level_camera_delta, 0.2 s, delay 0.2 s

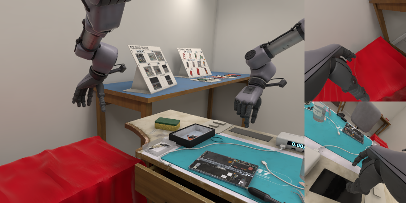R 373 258 780, 0 100 0, -76 0 -65, 31, tips 15 15 124, 23 78 125, 5 44 74, -11 40 66, -27 37 59. L -221 213 806, 0 100 0, 74 0 -67, 96, tips 15 12 123, 26 -105 124, 5 -106 125, -16 -106 122, -40 -102 103. Base. Camera 1077, 0 23 97, 100 -2 0

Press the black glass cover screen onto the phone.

R520519522500502499500t500500500i500501500m500500500r500501500l500500499 L500500500
